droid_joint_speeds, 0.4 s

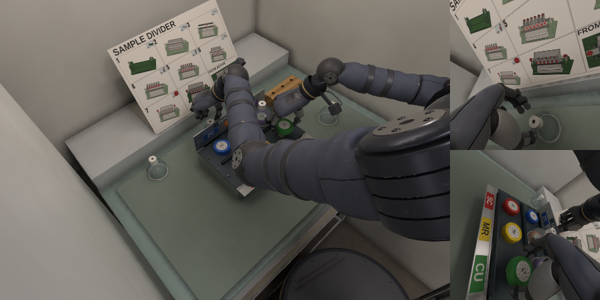R joints 29 12 -49 86 40 -60 -32, 503 32 124, 13 -5 -99, 30 95 0, 50, tips 15 12 124, 24 76 125, 6 77 125, -10 43 56, -22 42 51. L joints 41 10 -38 56 -5 -73 72, 671 214 117, 0 0 -100, -74 -67 0, 36, tips 15 -22 124, 24 -72 125, 6 -72 125, -10 -40 66, -21 -39 59. Torso joints 882. Base. Camera 18 456 836, 55 -24 -80, -48 -88 -6

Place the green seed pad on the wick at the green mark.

[-0.01, -0.02, -0.02, -0.06, 0.00, 0.04, -0.04, 0.64, 0.000, 0.000, 0.000, 0.000, 0.000, 0.000, 0.000, 0.000, 0.000, 0.000, 0.000, 0.000, 0.000, 0.000, 0.000, 0.00, 0.00, 0.00, -0.01, 0.00, 0.00, 0.00, 0.63, 0.000, 0.000, 0.000, 0.000, 0.000, 0.000, 0.000, 0.000, 0.000, 0.000, 0.000, 0.000, 0.000, 0.000, 0.000, 0.000, 0.000, 0.000, 0.000]
